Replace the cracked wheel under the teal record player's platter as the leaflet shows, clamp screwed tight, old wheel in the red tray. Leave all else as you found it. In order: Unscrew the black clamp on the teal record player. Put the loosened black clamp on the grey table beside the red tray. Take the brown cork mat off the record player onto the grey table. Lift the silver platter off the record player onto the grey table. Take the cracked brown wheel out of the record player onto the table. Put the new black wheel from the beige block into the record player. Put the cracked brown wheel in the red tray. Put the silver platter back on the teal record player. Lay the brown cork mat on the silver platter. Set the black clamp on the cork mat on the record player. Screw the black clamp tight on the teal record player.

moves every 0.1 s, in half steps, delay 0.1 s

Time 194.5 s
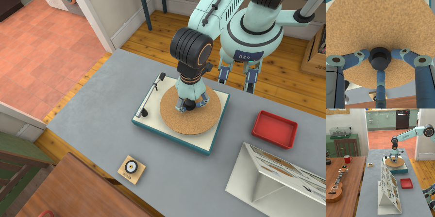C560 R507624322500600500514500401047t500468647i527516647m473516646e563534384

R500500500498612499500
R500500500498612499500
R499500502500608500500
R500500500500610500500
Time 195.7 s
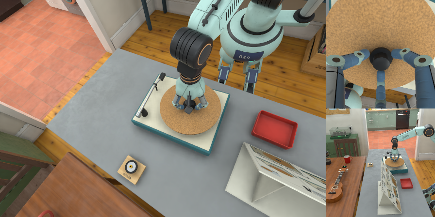C560 R507624323500600500427500569047t500468647i527516647m473516646e563534384

R500500500500608500500
R500500500500608500500
R500500500500610500500
R500500500500600500500
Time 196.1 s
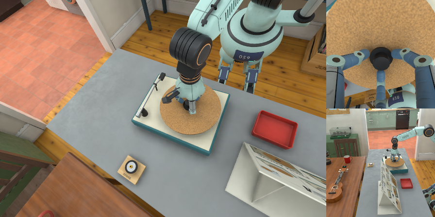C560 R507624323500600500502500600047t500468647i527516647m473516646e563535384

R500500500500562500500
R500500500500522500500
hold
hold
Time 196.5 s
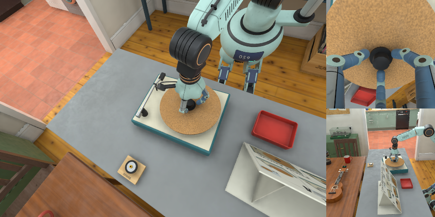C560 R507624323500600500549500587047t500468647i527516647m473516646e563535384

Rt500505500i495497500m504497500
hold
Rt500505500i495497500
Rt500505500i495497500m504498500
Rt500505500i495497500m504498500
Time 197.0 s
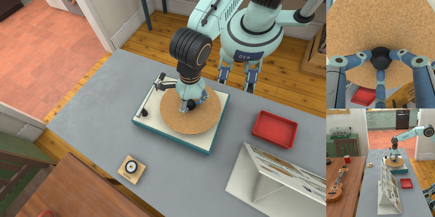C560 R507624323500600500549500587038t500473647i523513647m476514646e563535384

Rt500505500i499500499m504498500
Rt500505500m504498500
Rt500501500i500500499m501499500
Rt500509496i485491494m511493495
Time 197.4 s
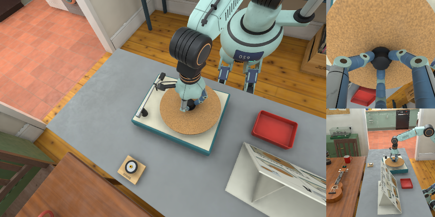C560 R507624323500600500548500587031t500478647i522513647m480513647e563535384

Rt500517491i476486487m521487488
Rt500518490i473485485m523486486
Rt500520489i474485484m523487485
Rm522487486
R500500500500476500500t500520490i474484484m523486486
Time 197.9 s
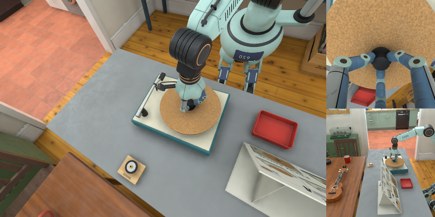C560 R507625323500600500549500587024t500480646i518511646m483510645e563535384

R501498498500432500500t500520489i474484483m523486485
R501498498500400500500t500521489i474483483m525486485
R501500498500392500500t500522488i472482481m526486483
R501500498500390500500t500524487i471481479m528485481
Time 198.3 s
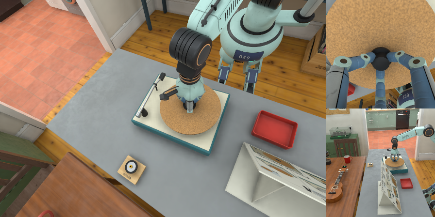C560 R507625323500600500496500600024t500480645i518511645m482510645e563535384

R500500500500392500500m528484481
R500500500500392500500i471480479
R500500500500390500500
R501500498500390500500
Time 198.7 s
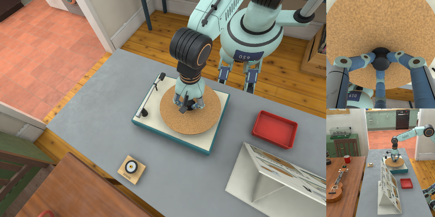C560 R507625323500600500424500566024t500481645i517511645m482510645e563535384

R501500498500390500500
R501500498500390500500
R501500498500388500500
R501500498500388500500
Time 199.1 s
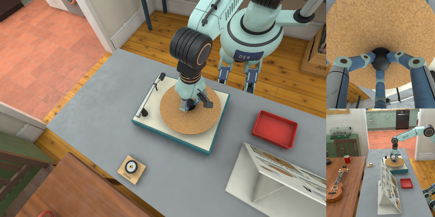C560 R507624323500600500401500490024t500481645i517511645m482510645e563534384

R501500498500388500500
R501500498500390500500
R501500498500392500500i473479479m529486480
R501500498502392501500
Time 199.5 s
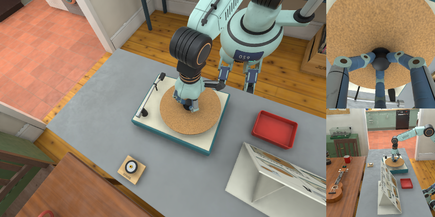C560 R507624323500600500440500420024t500480646i517511645m481509645e563534384

R501500498502388501500
R501500498500390500500
R501500498500388500500
R501500498500390500500
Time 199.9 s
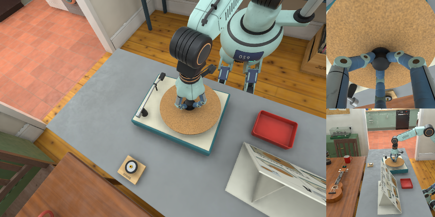C560 R507624323500600500518500402024t500480646i517510645m482509645e563534384

R501500498500390500500
R501500498500390500500
R501500498500388500500
R501500498500388500500
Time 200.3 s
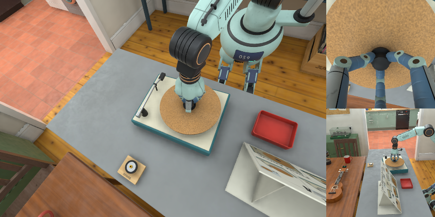C560 R507624323500600500585500447024t500480646i518510645m482510645e563534384

R501500498500390500500m528486482
R501500498500392500500
R501500498500388500500
R503500500500416500500
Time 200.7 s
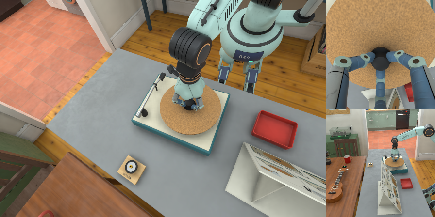C560 R507624323500600500596500527024t500480646i518510645m483510645e563535384

R503500500500460500500
hold
hold
R501500498500500500500t500519491i477484486m521488488
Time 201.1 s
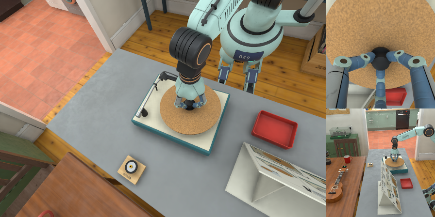C560 R507624323500600500585500553024t500480646i518510646m483510645e563534384

Rt500507497i492494496m508496496
Rt500499500i501500500m499500500
Rt500497500i502501500m497502500
R500500500t500496500i503502500m496502500
Rt500491500i507505500m491505501
R500500500t500491500i508506500m493504501
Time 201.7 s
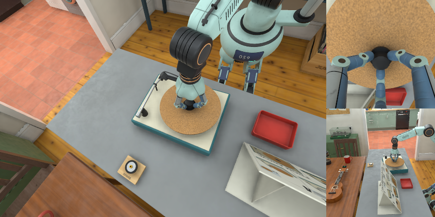C560 R507624322500600500585500553030t500476646i521511646m480511645e563534384

Rt500494500i505504500m495503501
hold
hold
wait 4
R500500500500546500500
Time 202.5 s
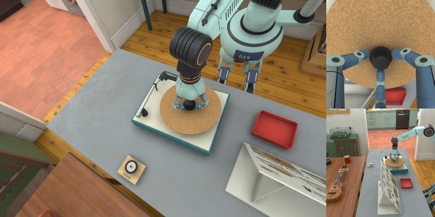C560 R507624322500600500585500553047t500468646i528516646m473515646e563534384

R500500500500592500500
R500500500500608500500
R500500500500608500500
R500500500500610500500
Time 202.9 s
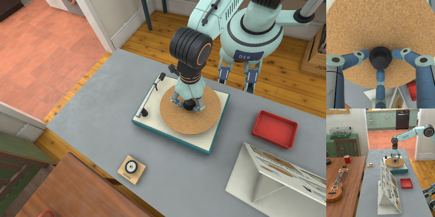C560 R507624323500600500600500502047t500468646i527516646m473515646e563534384

R500500500500608500500
R500500500500608500500
R500500500498612499500
R500500500498608499500
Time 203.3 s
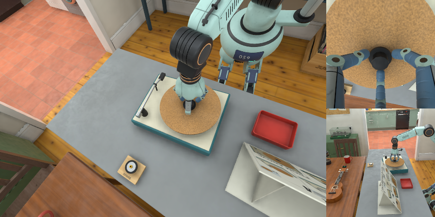C560 R507624323500600500569500427047t500468646i527516646m473515646e563534384

R500500500500610500500
R500500500500612500500
R500500500500610500500
R500500500500610500500
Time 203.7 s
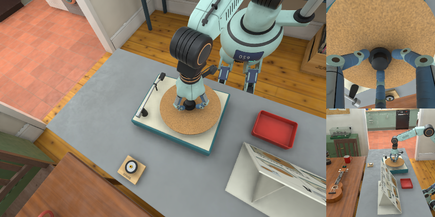C560 R507624323500600500494500400047t500468646i527516646m473515646e563534384

R500500500500610500500
R500500500498608499500
R500500500498608499500
R500500500500610500500
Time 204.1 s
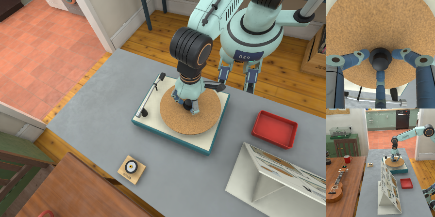C560 R507624322500600500423500436047t500468646i527516646m473515646e563534384

R500500500500610500500
R500500500500610500500
R500500500500610500500
R500500500499608502500
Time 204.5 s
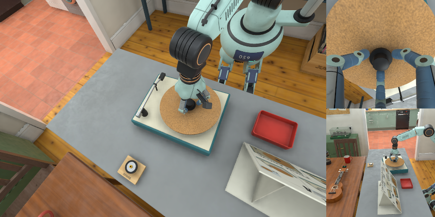C560 R507624323500600500401500515047t500468646i527516646m473515646e563535384

R500500500499608502500
R500500500500610500500
R500500500500612500500
R500500500500612500500
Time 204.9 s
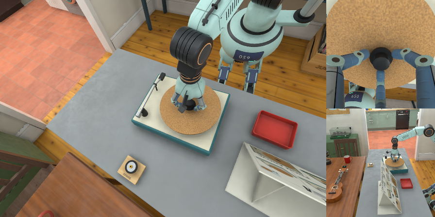C560 R507624323500600500443500582047t500468646i527516646m473515646e563534384

R500500500500608500500
R500500500500608500500
R500500500499602502500
R500500500499566502500
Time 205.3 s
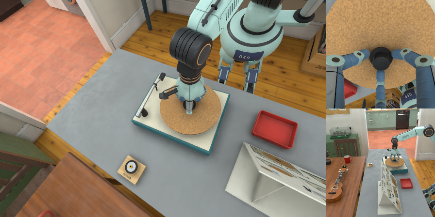C560 R507624323500600500521500598047t500468646i527516646m473515646e563535384

R500500500500524500500
R500500500
hold
Rt500504500i497498500m504498500
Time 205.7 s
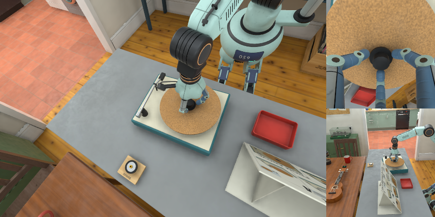C560 R507624323500600500549500587047t500468646i527516646m473515646e563534384

hold
Rt500504500m504498500
Rt500504500i497498500m504498500
Rt500504500i497498500m504498500
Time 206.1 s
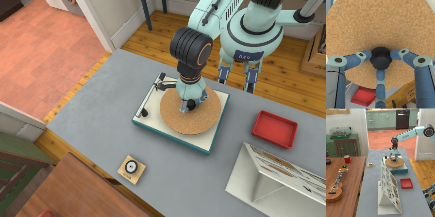C560 R507624323500600500548500588039t500472646i525515646m477513646e563534384

Rt500504500m504498500
Rt500504500i497498500m504498500
Rt500504501i497498501m499500500
Rt500504501i497498501m499500500
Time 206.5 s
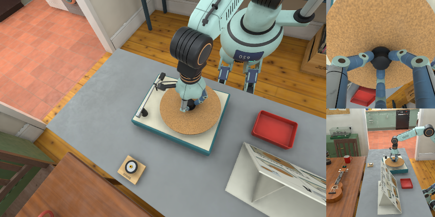C560 R507624323500600500548500588031t500477646i521512646m480512647e563534384

Rt500499500i496498500
Ri495497500
Rt500512495i488493494m513493494
Rt500522490i477486486m524486486
Rt500529485i469482477m531482478
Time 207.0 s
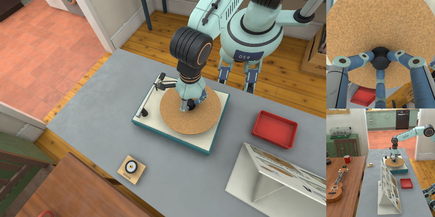C560 R507624323500600500548500588027t500478646i519511647m481511646e563534384

Rt500525487i472483480m527484482
R501500498500494500500t500526485i470482477m529483479
R503500500500456500500m529483480
R503500500500416500500i470481478
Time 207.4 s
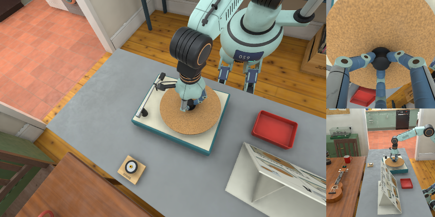C560 R507624323500600500547500588024t500481646i518511646m483511645e563534384

R500500500500396500500
R500500500501390498500
R500500500501394498500
R500500500500390500500
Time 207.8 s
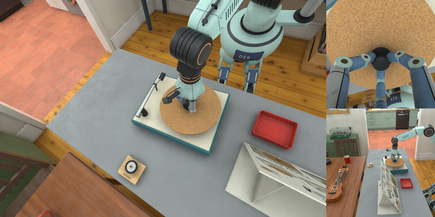C560 R507624323500600500479500598024t500481646i517511646m483511645e563534384

R500500500500392500500
R500500500500394500500
R500500500500392500500
R500500500500394500500
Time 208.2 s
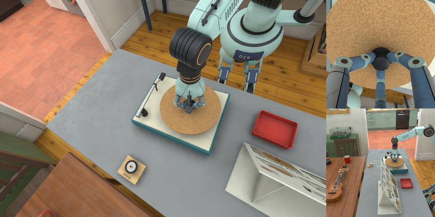C560 R507624323500600500414500551024t500481646i517511646m482511645e563534384

R500500500500394500500
R500500500500392500500
R501500498502394501500
R501500498502394501500
